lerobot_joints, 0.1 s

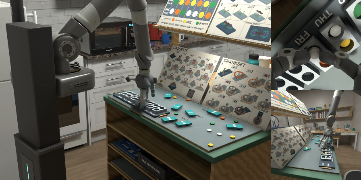R joints 22 43 19 121 -36 16 -17, 534 -16 49, 11 8 -99, 81 58 14, 13, tips 0 -21 158, 30 101 174, 0 15 160, -30 100 174. Torso joints 916. Base. Camera -692 -1242 702, 65 69 -32, 73 -68 0
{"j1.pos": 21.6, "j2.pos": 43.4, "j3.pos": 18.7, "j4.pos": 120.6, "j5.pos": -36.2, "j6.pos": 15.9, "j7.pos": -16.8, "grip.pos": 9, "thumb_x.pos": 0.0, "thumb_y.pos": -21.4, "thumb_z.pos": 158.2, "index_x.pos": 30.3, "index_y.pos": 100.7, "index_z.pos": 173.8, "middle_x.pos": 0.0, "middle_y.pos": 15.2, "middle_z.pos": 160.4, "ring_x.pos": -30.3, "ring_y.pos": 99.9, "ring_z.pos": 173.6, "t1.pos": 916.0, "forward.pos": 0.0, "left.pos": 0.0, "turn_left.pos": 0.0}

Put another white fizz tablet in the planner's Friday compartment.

{"j1.pos": 21.7, "j2.pos": 43.5, "j3.pos": 18.9, "j4.pos": 120.5, "j5.pos": -36.1, "j6.pos": 16.1, "j7.pos": -17.1, "grip.pos": 0, "thumb_x.pos": 0.0, "thumb_y.pos": -18.6, "thumb_z.pos": 156.7, "index_x.pos": 30.3, "index_y.pos": 100.9, "index_z.pos": 173.9, "middle_x.pos": 0.0, "middle_y.pos": 11.2, "middle_z.pos": 158.4, "ring_x.pos": -30.3, "ring_y.pos": 100.0, "ring_z.pos": 173.5, "t1.pos": 916.1, "forward.pos": 0.0, "left.pos": 0.0, "turn_left.pos": 0.0}
